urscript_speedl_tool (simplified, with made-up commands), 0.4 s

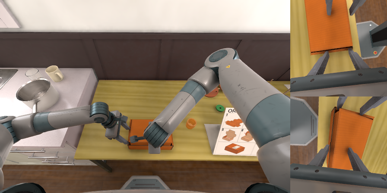R 40 683 240, 1 96 27, 1 -27 96, 69. L -102 699 270, 33 95 0, -1 0 -100, 72. Base. Head 0 52. Camera 1586, 0 79 62, 100 0 0

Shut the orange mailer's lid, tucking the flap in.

right: speedl(in_tool([0.001, -0.014, 0.044, 0.13, 0.01, 0.00]), a=5)
right: rq_move(119)
left: speedl(in_tool([0.000, 0.000, 0.000, 0.00, 0.00, 0.00]), a=5)
left: rq_move(112)
set_base([0.000, 0.000, 0.000])
set_head([0.00, 0.00])
